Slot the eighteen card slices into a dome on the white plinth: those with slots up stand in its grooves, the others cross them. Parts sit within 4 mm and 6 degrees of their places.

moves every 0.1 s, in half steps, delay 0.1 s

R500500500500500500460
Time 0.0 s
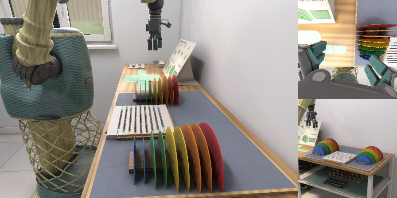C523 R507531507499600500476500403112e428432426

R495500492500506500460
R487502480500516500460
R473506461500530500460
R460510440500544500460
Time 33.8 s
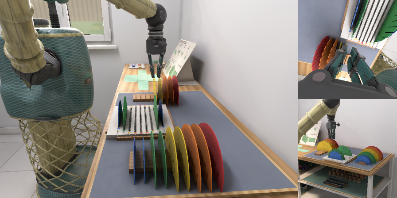C523 R505549442500600499400500494013e417456369

R502510596e546480561
R502518577e541488550
R501522554e533496533
R501520528e520502516
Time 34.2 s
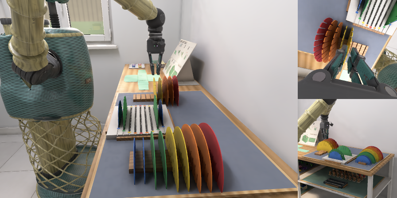C523 R506552464500600499400500494013e426451383

R501514509e509504504
R500506500e503504498
hold
hold
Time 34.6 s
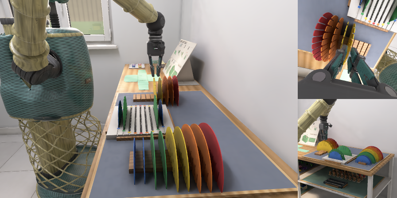C523 R506554466500600500400500494013e429452385

R497518499
R494532499
R497534499
R500526500e512510500
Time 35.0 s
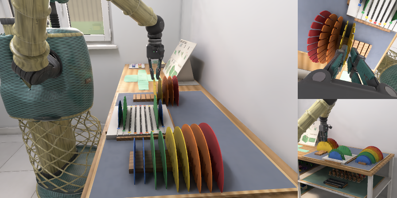C523 R505559466500600500400500494013e430452385

R503514501e508510497
R503506501e504504500
hold
R500500500
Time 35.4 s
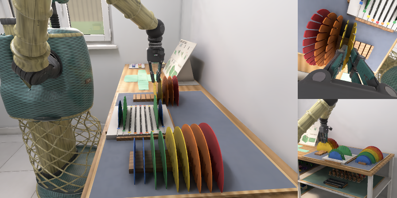C523 R506562466500600500400500494013e432454385

R500500500500500500487
hold
hold
hold
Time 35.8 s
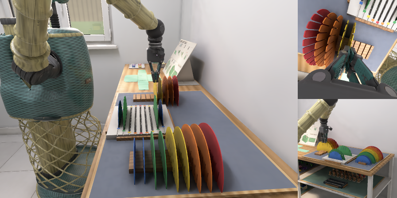C523 R506562466500600500400500494001e432454385

hold
hold
R500472500
R498442497e474486493
R488418474e452486476
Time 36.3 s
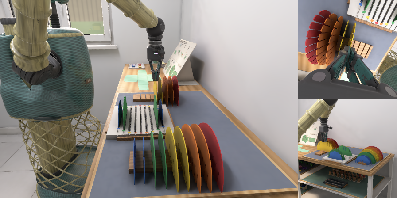C523 R506558466500600500400500494002e431453385

R476414447498500501500e433488458
R464432418e421500439
R456458398498500501500e414512429
R452484388496500500500e414524424
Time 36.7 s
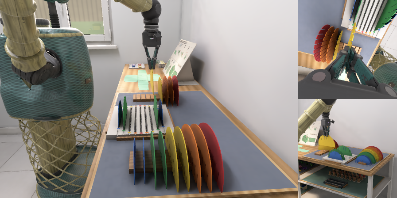C523 R500542453500600500400500494002e417451376

R450500385e416532423
R450508385e417540425
R451512386497502502500e416546428
R451518386e418554431
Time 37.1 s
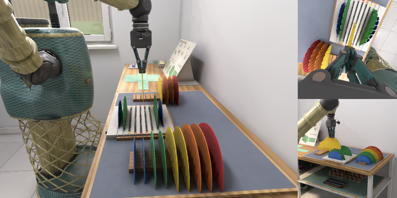C523 R491541431501600499400501494002e398458359

R453524392496500500500e421558436
R463532417e443550451
R475536445e466538469
R488534470497500502500e486524483
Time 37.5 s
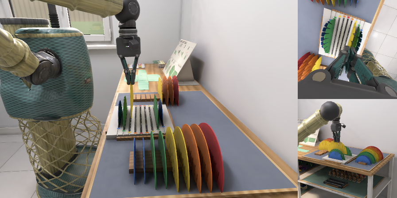C523 R481546409501600497400501495002e382470345

R493528485
R497520495
R500512500
R501506502
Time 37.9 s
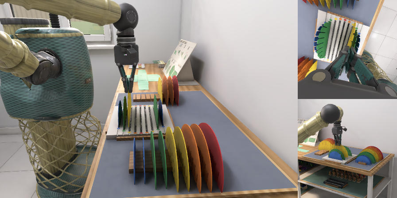C523 R479552404500600496400500495002e380474342

hold
R498502501
hold
hold
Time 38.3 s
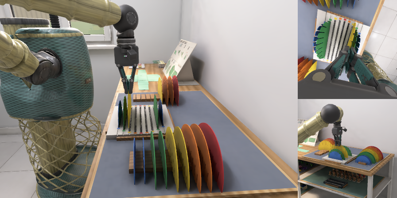C523 R479554404500600496400500495002e380474342

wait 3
R501506502
R502512503502498499500
R502516506
R499516506
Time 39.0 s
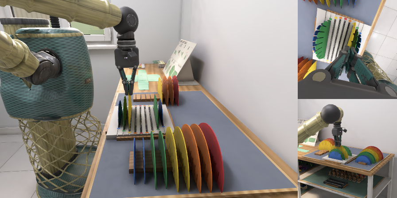C523 R480555405500600497400500494002e380474342

R499510510
R500506514
R500508507503500501500e504508495
R501512497506500501500e499520487
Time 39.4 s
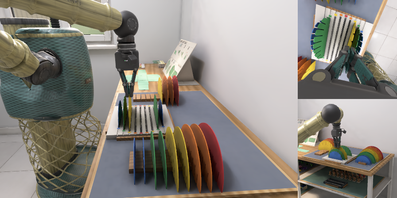C523 R479558406500600496400500494002e382474342

R501514494507500500500
R501514494506500498500
hold
R500502500500500500500
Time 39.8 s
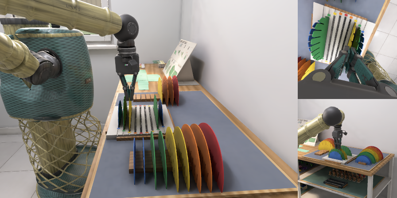C523 R480561405500600501400500494002e381478340

R500500500
hold
R498500501500500500510
R498500501500500500507
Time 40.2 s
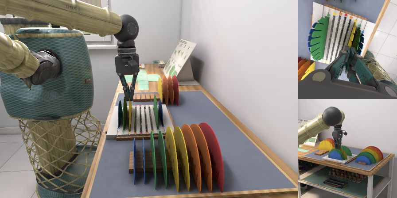C523 R480561405500600501400500494002e381478340

hold
hold
hold
hold
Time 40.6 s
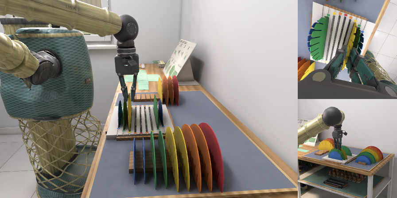C523 R479561405500600501400500494013e381478340

hold
R501472502
R505446508e495482510
R522446543e528460529
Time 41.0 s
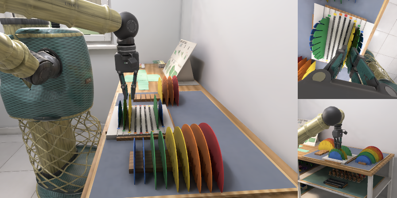C523 R480557405500600501400500494013e381477340

R542462580e567440552
R555478605e590434566
R557488608e596442572
R557494608500500500500e595450575
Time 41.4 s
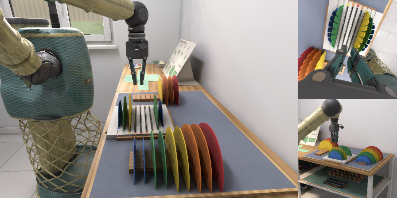C523 R487550420500600500400500494013e392466350

R558498610e594460577
R558502610e593468578
R557504608e588472579
R556506607e587480580
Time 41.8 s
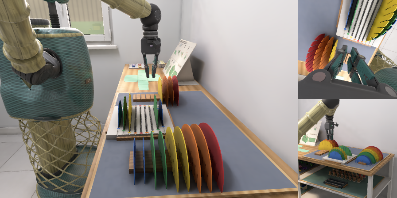C523 R501549446499600499400499494013e413456367

R553510601e580488577
R541516579e562496560
R528520551e544502539
R514518522e522504517
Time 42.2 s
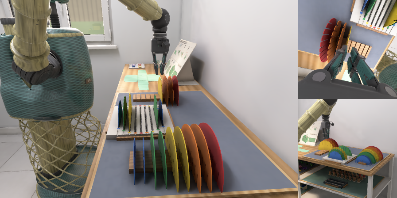C523 R511552465499600499400499494013e430453384

R503514505e508504502
Re501504497
hold
R500500500
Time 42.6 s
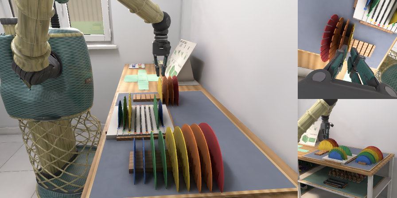C523 R512554467500600500400500494013e434453386

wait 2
R499516498
R501532497
R502534499e514510500
R501524502e512508500
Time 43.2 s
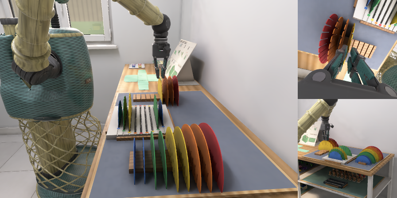C523 R512558466500600500400500494013e434454387

R498514501e506504498
Re502502499
R500502500
R500500500500500500487
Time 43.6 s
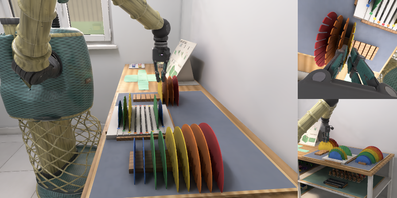C523 R512561466500600500400500494013e436455386

hold
hold
hold
hold
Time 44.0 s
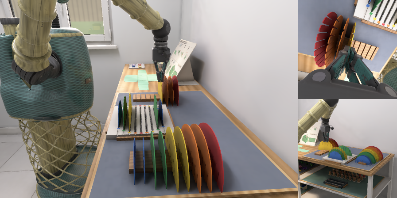C523 R512561466500600500400500494001e436456386

hold
R500472500
R499442498e476484496
R494414483e460482485
R492400462497500499500e445482473
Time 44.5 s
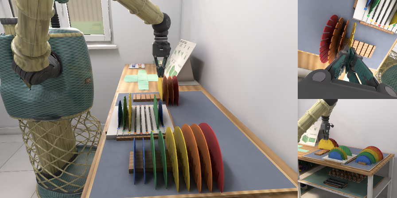C523 R512553466500600500400500494002e434454386

R487404435e435488458
R481422415e432496449
R479440400498500501500e429506441
R477456389496500500500e431514440
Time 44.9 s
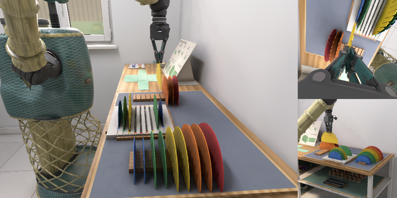C523 R509534450500600500400500494002e420451377

R476472385e434522438
R475484383496500500500e434528438
R475502383e440534439
R476520385496500500500e445540440
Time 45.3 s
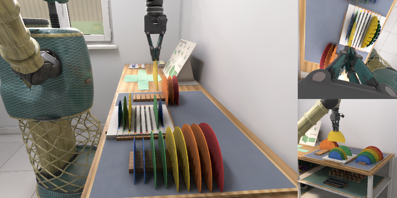C523 R504529426501600498400501494002e405456363

R480554401e460546445
R485582424e477546456
R492588458e493536471
R497576488e509524485
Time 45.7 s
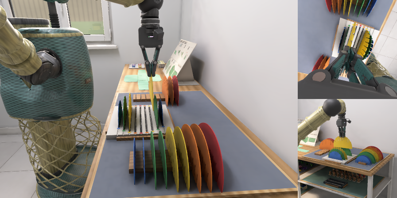C523 R500541406500600497400500494002e396466351

R498554501e512516492
R501532502e510510496
R500520500e505506497
R500512500e503504498
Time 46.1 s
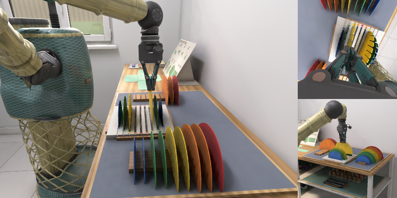C523 R500552406500600496400500494002e397470349

R499506503e502502499
R499502503e503502501
hold
hold
hold
